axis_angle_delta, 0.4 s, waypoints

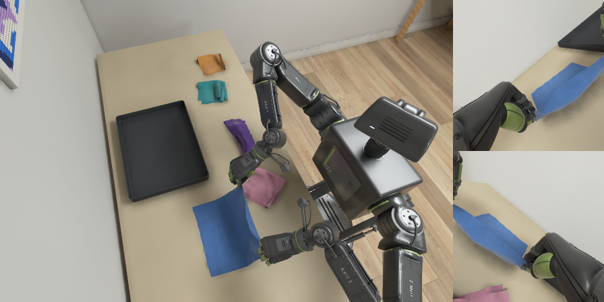R 428 -110 907, 19 9 -98, 97 13 20, 0, tips 13 41 125, 21 49 125, 4 47 125, -12 47 122, -28 49 109. L 433 133 910, 20 -8 -98, -97 13 -21, 0, tips 15 -37 124, 20 -51 125, 4 -45 125, -13 -47 122, -28 -49 110. Base. Camera 618 275 1835, -18 -49 -85, -94 33 0

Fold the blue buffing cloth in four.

right position: 3.4 -0.2 -0.3; rotation: -0.12 0.99 -0.01 7.4; thumb: 0.4 2.0 -0.8; index: -0.1 -1.0 -0.5; middle: 0.0 -0.4 -0.2; ring: 0.0 0.1 0.0; little: 0.0 0.1 0.0
left position: 3.3 0.0 -0.2; rotation: 0.07 1.00 0.01 7.2; thumb: 0.2 -1.5 -0.6; index: 0.0 0.9 -0.4; middle: 0.0 0.3 -0.2; ring: 0.0 0.0 0.0
base: 0.0 0.0 0.0
